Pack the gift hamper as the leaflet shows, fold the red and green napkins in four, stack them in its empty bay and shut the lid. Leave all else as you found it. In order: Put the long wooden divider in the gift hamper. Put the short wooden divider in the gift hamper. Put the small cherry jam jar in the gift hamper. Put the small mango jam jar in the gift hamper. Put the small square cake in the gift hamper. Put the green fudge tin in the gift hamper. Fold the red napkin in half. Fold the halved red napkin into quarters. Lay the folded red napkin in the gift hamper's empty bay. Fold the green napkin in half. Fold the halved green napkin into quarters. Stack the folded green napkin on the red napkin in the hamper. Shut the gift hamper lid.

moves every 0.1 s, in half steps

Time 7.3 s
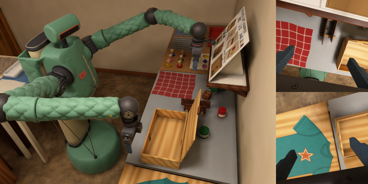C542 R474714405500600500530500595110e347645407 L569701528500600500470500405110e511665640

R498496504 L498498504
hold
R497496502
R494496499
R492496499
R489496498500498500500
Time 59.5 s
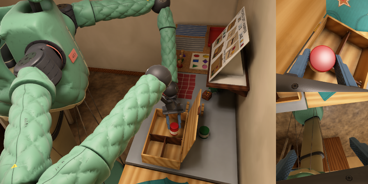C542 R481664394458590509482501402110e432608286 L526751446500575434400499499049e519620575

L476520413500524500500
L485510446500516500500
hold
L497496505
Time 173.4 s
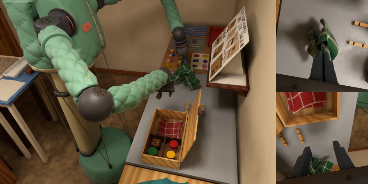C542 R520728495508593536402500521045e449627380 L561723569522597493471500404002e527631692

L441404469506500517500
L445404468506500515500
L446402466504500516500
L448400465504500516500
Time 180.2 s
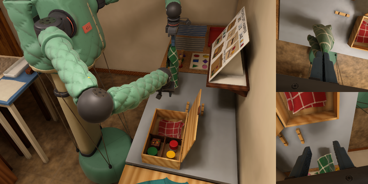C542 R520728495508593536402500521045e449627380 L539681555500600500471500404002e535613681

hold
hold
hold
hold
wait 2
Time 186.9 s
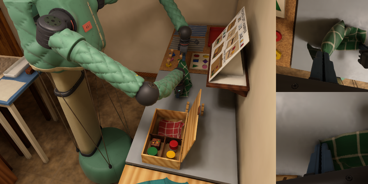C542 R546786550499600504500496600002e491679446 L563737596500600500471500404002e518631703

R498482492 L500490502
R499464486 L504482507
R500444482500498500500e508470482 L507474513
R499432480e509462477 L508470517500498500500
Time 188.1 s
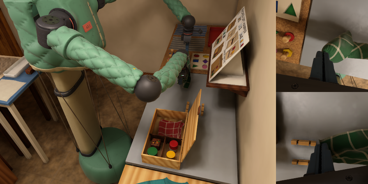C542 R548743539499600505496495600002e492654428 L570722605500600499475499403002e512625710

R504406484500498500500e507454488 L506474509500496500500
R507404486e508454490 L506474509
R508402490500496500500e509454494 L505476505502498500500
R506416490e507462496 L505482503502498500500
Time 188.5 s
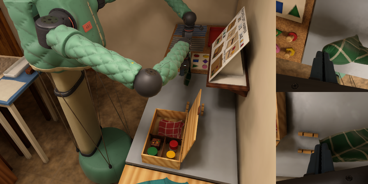C542 R550722536499600505494495600002e493643423 L572717607500600500477500403002e511623711

R504480493e506496507 L504520499
R502548493e504530517 L502560500
R499582496 L500580498
R498580499 L496580499
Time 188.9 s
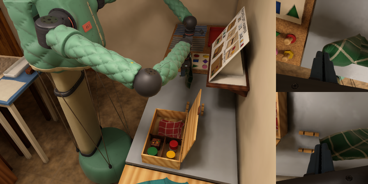C542 R551727535498600505493495600002e492645424 L573727607499600500477500403002e513627709

R483576504 L483574504
R467568508 L469566508
R455562511e498538515 L455560511e501522494
R451558512 L450556512e501518496
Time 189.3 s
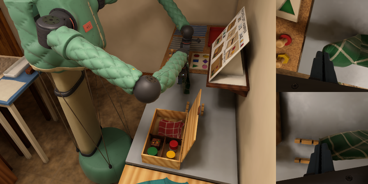C542 R546743537498600505494495600002e491654426 L568743609499600500477500403002e513632708

R448556515 L448556513
R446556515 L448558515
R442556516 L442556516
R440552517 L438550517
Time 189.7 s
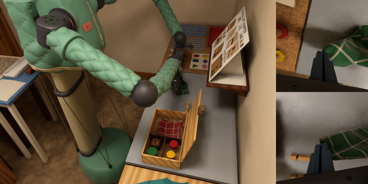C542 R536755540499600505494495600002e488663427 L558755612500600500477500403002e510636710

R434550518e491538515 L434548518
R432548517e491536515 L433548519
R434546516e491536515 L433546519
R431548519 L432548517
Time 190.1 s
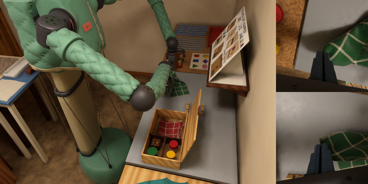C542 R521767544499600504493496600002e485670428 L543767616500600500477500403002e505640713

R433548519 L433548519
R438546515 L438544517
R461528510 L459526510
R484506504
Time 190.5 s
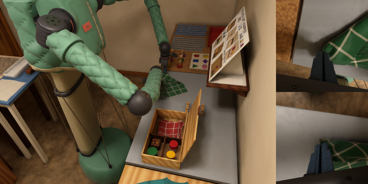C542 R509777548499600505493495600002e482678430 L531777620500600500477500403002e502644715

hold
hold
hold
hold
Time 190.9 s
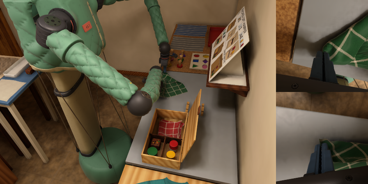C542 R509777548499600505493495600002e482678430 L531777620499600500477500403002e502644715

hold
hold
L498496499
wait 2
L498496499500500500538
hold
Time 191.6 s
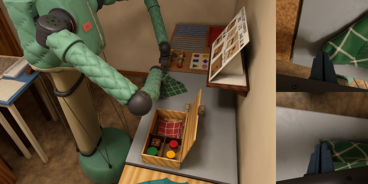C542 R509777548499600505493495600002e482678430 L531777620499600500477500403006e502644715

R498498499
hold
hold
hold
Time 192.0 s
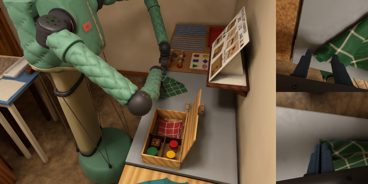C542 R509777548499600505493495600002e482678430 L531776620499600500477500403040e502644715

L498482499
L498454499e498478509
L503440487500496500500e503478503
L515452468500492500500e521492485
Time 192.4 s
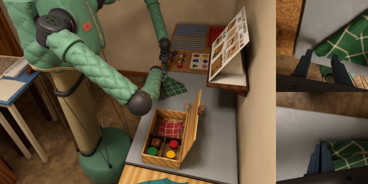C542 R509777548499600505494495600002e482678430 L532768618500600500479500402040e501640717

L529472443502486500503
L542492422502482500500
L552502409502480500500
L554504408502478500500
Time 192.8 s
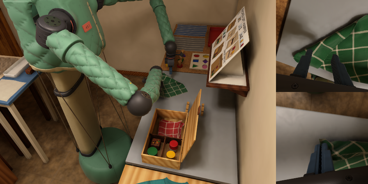C542 R509777548499600505494495600002e482678430 L542767601500600501493501400040e512644706

L552502409502478500504
L549504408501478498500e561530413
L549504408501478498500e560526409
L551502407501478498500
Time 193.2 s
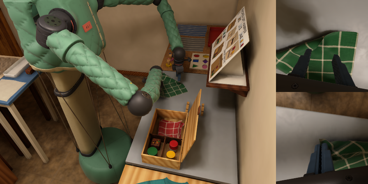C542 R509777548499600505493495600002e482678430 L554768581500600502509502400044e524650689

L552502409502478500500
L553504407502478500500
L540502426500484500503
L516498465
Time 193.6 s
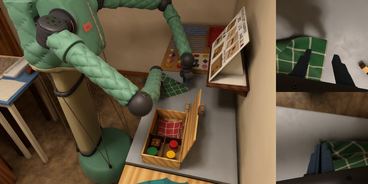C542 R509777548499600505493495600002e482678431 L564769564499600503523503403047e533656672

L499496496500498498500
hold
hold
L498498499
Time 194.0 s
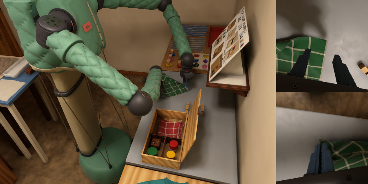C542 R509777548499600504493495600002e482678431 L563769565500600503523503403047e533656671

hold
hold
hold
hold
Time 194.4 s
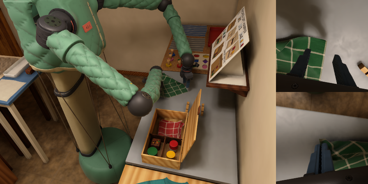C542 R509777548499600505494495600002e482678431 L563770564500600503523503403047e533656671

L496532501500502500489
L494566499502504501488
L494572499
L498550499500502500500
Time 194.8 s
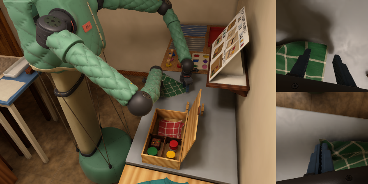C542 R509777548499600505493495600002e482678431 L563782565499600504521504402047e533661667

L498534499
L496518499
L497504503500500498490
L496500507500500498483
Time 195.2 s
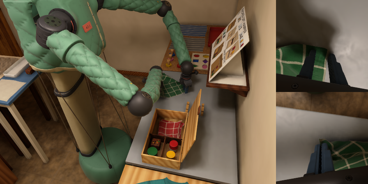C542 R509777548499600505493495600002e482678431 L563785565499600503521503402018e532664666

L495500512
L496500509500500500491
L496500509
L496500509500500500495
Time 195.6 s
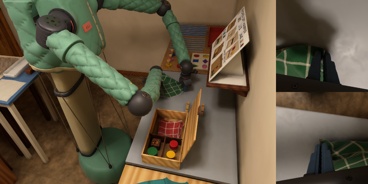C542 R509777548499600505493495600002e482678431 L562785567499600503521503402002e531664668

L495500512
L494500510
hold
hold
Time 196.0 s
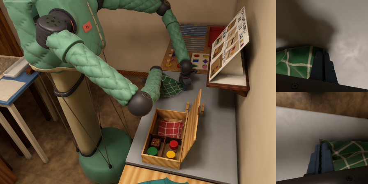C542 R509777548499600505494495600002e482678431 L562785569500600503521503402002e531663670

hold
R496484501500494500500 L490484511500494500500e502492501
R492468502500488500500 L485466524500490500500
R489454505500484500500e519468502 L482446537500484500500
